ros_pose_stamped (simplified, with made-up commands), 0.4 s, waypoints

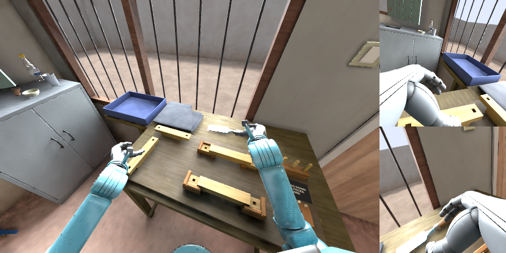R 506 -300 187, 79 22 -58, 26 -96 0, 56, tips 15 11 124, 21 82 125, 4 82 126. L 526 175 123, 68 -46 -57, -56 -83 1, 60, tips 15 -9 124, 21 -84 125, 4 -84 126. Base. Head -9 43. Camera 148 -13 576, 72 -11 -68, -15 -99 0
right_pose: {position: {x: 0.5063, y: -0.3001, z: 0.1868}, orientation: {x: -0.880, y: -0.119, z: -0.456, w: 0.061}}
right_gripper: {position: 0.0561}
right_thumb: {thumb_x: 0.0150, thumb_y: 0.0111, thumb_z: 0.1242}
right_index: {index_x: 0.0210, index_y: 0.0824, index_z: 0.1250}
right_middle: {middle_x: 0.0040, middle_y: 0.0822, middle_z: 0.1255}
left_pose: {position: {x: 0.5264, y: 0.1747, z: 0.1234}, orientation: {x: 0.849, y: -0.257, z: 0.441, w: 0.137}}
left_gripper: {position: 0.0601}
left_thumb: {thumb_x: 0.0154, thumb_y: -0.0091, thumb_z: 0.1245}
left_index: {index_x: 0.0209, index_y: -0.0844, index_z: 0.1255}
left_middle: {middle_x: 0.0039, middle_y: -0.0839, middle_z: 0.1257}
base: {forward: 0.0000, left: 0.0000, turn_left: 0.000}
head: {pan: -0.151, tilt: 0.749}

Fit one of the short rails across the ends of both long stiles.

right_pose: {position: {x: 0.5064, y: -0.3001, z: 0.1867}, orientation: {x: -0.880, y: -0.119, z: -0.456, w: 0.061}}
right_gripper: {position: 0.0560}
right_thumb: {thumb_x: 0.0150, thumb_y: 0.0104, thumb_z: 0.1241}
right_index: {index_x: 0.0210, index_y: 0.0825, index_z: 0.1250}
right_middle: {middle_x: 0.0039, middle_y: 0.0828, middle_z: 0.1255}
left_pose: {position: {x: 0.5504, y: 0.1655, z: 0.0441}, orientation: {x: 0.851, y: -0.251, z: 0.442, w: 0.133}}
left_thumb: {thumb_x: 0.0154, thumb_y: -0.0089, thumb_z: 0.1245}
left_index: {index_x: 0.0208, index_y: -0.0846, index_z: 0.1255}
left_middle: {middle_x: 0.0039, middle_y: -0.0841, middle_z: 0.1257}
